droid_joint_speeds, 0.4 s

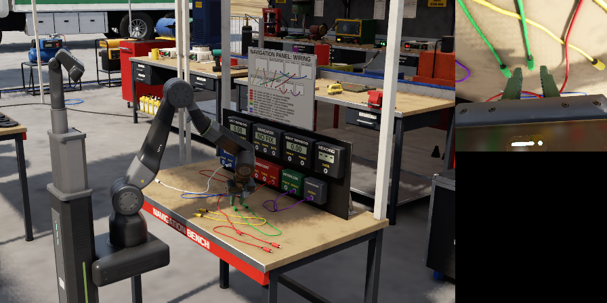R joints 20 35 91 34 60 -109, 500 -103 45, 16 46 -87, -94 34 0, 28. Torso joints 339. Base. Camera -794 -1802 878, 57 77 -28, 81 -59 0

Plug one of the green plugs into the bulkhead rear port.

[-0.05, 0.12, 0.01, 0.05, -0.11, -0.08, 0.75, 0.000, 0.000, 0.000, 0.000]
